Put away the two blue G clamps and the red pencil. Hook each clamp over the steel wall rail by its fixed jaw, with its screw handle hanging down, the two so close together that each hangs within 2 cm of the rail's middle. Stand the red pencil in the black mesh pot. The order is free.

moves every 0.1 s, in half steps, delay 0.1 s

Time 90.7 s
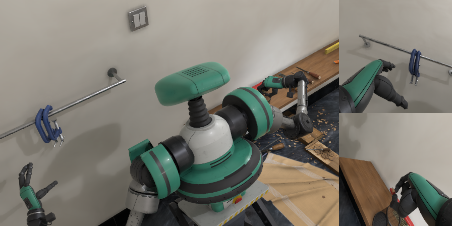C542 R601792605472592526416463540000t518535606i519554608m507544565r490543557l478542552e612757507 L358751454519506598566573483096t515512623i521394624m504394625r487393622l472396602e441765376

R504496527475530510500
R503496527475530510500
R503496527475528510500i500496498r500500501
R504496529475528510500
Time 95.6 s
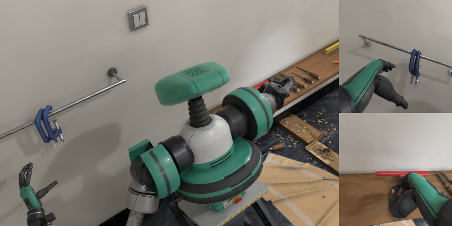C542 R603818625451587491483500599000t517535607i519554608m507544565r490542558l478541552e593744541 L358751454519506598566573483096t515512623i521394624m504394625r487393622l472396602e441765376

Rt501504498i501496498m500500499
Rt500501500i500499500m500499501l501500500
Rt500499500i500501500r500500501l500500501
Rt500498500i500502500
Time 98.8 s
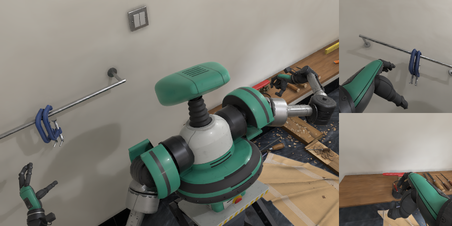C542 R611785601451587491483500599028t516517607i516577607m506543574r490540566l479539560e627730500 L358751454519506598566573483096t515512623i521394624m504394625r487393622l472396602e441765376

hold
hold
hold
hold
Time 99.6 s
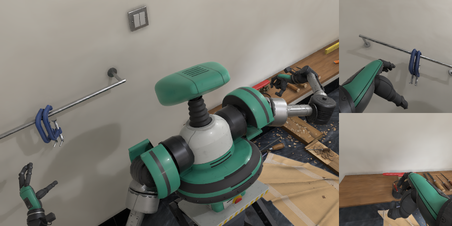C542 R611785601451587491483500599028t516517607i516577607m506543574r490540566l479539560e627730500 L358751454519506598566573483096t515512623i521394624m504394625r487393622l472396602e441765376

done
